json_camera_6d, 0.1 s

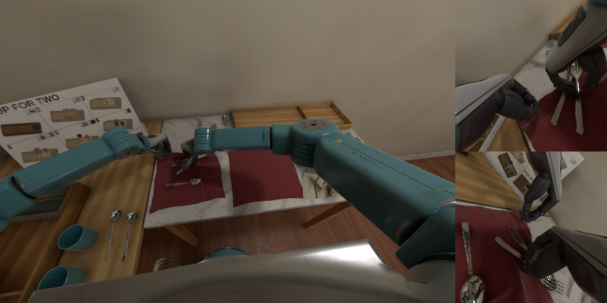R -149 36 647, 0 61 79, -68 -58 45, 16, tips 15 32 124, 21 63 126, 4 63 125. L -251 9 634, 10 59 80, -8 81 -59, 0, tips 15 -43 124, 21 -52 126, 4 -52 125. Base. Camera 1401, 0 -61 -79
{"right": {"position": [-0.149, 0.036, 0.647], "rotation": [-0.736, 0.536, -0.414, -0.677, -0.583, 0.449], "gripper": 0.016, "thumb": [0.015, 0.032, 0.124], "index": [0.021, 0.063, 0.126], "middle": [0.004, 0.063, 0.125]}, "left": {"position": [-0.251, 0.009, 0.634], "rotation": [0.991, 0.005, -0.133, -0.083, 0.806, -0.586], "gripper": 0.000, "thumb": [0.015, -0.043, 0.124], "index": [0.021, -0.052, 0.126], "middle": [0.004, -0.052, 0.125]}, "base": [0.000, 0.000, 0.000]}

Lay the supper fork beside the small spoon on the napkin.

{"right": {"position": [-0.149, 0.039, 0.652], "rotation": [-0.735, 0.537, -0.414, -0.678, -0.582, 0.449], "gripper": 0.016, "thumb": [0.015, 0.032, 0.124], "index": [0.021, 0.062, 0.125], "middle": [0.004, 0.063, 0.125]}, "left": {"position": [-0.251, 0.009, 0.634], "rotation": [0.991, 0.005, -0.133, -0.083, 0.806, -0.586], "gripper": 0.000, "thumb": [0.015, -0.046, 0.123], "index": [0.021, -0.050, 0.125], "middle": [0.004, -0.052, 0.125]}, "base": [0.000, 0.000, 0.000]}
